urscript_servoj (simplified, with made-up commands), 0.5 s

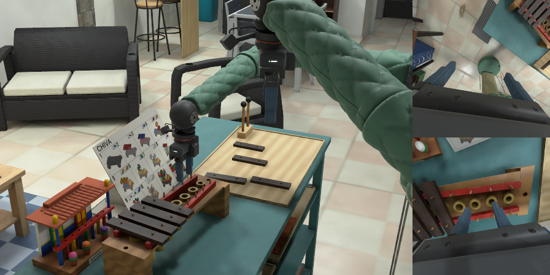R joints 93 41 -104 97 90 -77 80, 820 -187 204, 1 -1 -100, -40 -92 0, 48. L joints 119 62 -85 117 -63 110 -120, 589 317 635, 0 0 -100, 0 -100 0, 110. Torso joints 785. Base. Camera 645 1303 1003, 6 -91 -41, -100 -7 0
right: servoj([1.6235, 0.7125, -1.8226, 1.6938, 1.5674, -1.3449, 1.3891])
right: rq_move(143)
left: servoj([2.0833, 1.0810, -1.4826, 2.0392, -1.0960, 1.9259, -2.0863])
left: rq_move(0)
set_torso([0.785])
set_base([0.000, 0.000, 0.0000])

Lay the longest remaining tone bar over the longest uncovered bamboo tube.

right: servoj([1.6255, 0.9258, -1.8411, 1.8002, 1.5408, -1.3383, 1.2381])
left: servoj([2.0797, 1.0840, -1.4845, 2.0413, -1.0998, 1.9226, -2.0887])
set_torso([0.789])
set_base([0.000, 0.000, -0.0002])
